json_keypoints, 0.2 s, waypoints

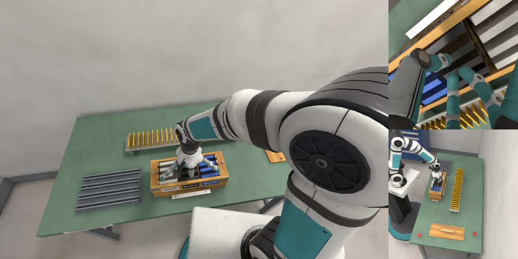R 334 254 154, -2 2 -100, 96 29 -2, 17, tips 0 -17 146, 112 -37 129, 10 14 147, -10 13 146, -112 -36 130. Base. Camera 16 197 826, 61 7 -79, 12 -99 0
{"arm": {"points": [337.3, 251.4, 274.1, 316.7, 248.7, 154.5, 352.0, 259.5, 153.8], "thumb": [0.0, -16.7, 146.3], "index": [112.2, -36.6, 129.2], "middle": [9.6, 13.5, 146.6], "ring": [-9.7, 12.7, 146.0], "little": [-111.8, -36.0, 130.0]}, "base": [0.0, 0.0, 0.000]}

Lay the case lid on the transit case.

{"arm": {"points": [348.7, 235.6, 306.0, 329.0, 231.6, 186.2, 364.4, 244.9, 185.9], "thumb": [0.0, -17.7, 146.3], "index": [112.2, -36.5, 129.1], "middle": [10.1, 14.6, 146.6], "ring": [-10.2, 14.3, 146.0], "little": [-112.6, -36.1, 129.2]}, "base": [-0.2, 0.2, 0.000]}
